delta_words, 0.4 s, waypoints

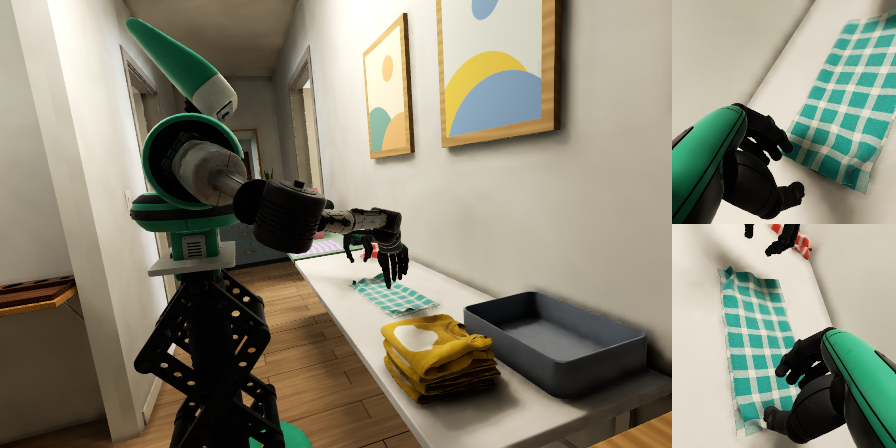R 120 312 875, 3 100 5, 25 -5 97, 33, tips 15 23 124, 21 71 125, 4 71 125, -12 71 122, -27 73 109. L 53 321 1153, 7 100 0, -96 6 25, 33, tips 15 -23 124, 21 -71 125, 4 -70 125, -12 -71 121, -27 -73 109. Base. Camera 408, -1 16 99, 100 9 0

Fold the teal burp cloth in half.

R left 12 up 5 away 4 tipnear 2 ccw 6 open 1t500500500i500500500m500500500r500500500l500500500 L right 7 up 4 away 28 tipaway 1 cw 14 tipleft 2 close 1t500500500i500500500m500500500r500500500l500501500 B500500500
